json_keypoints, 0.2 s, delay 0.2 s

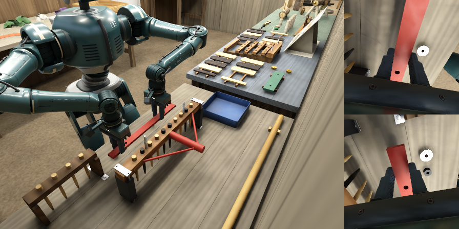R 407 -173 102, 1 1 -100, -99 -16 -1, 27. L 369 65 102, 0 1 -100, -99 -17 0, 27. Base. Camera 953 -438 702, -56 56 -61, 71 70 -1
{"right": {"points": [406.3, -174.0, 221.7, 430.3, -169.4, 101.9, 383.9, -177.1, 101.6]}, "left": {"points": [368.7, 64.2, 221.6, 345.5, 61.5, 101.5, 391.9, 69.5, 101.6]}, "base": [0.0, 0.0, 0.000]}

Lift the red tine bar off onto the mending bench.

{"right": {"points": [406.5, -173.8, 142.0, 418.0, -171.4, 22.1, 396.5, -175.1, 22.0]}, "left": {"points": [367.6, 64.1, 142.5, 358.3, 63.6, 22.4, 378.0, 67.1, 22.6]}, "base": [-0.2, 0.0, 0.000]}
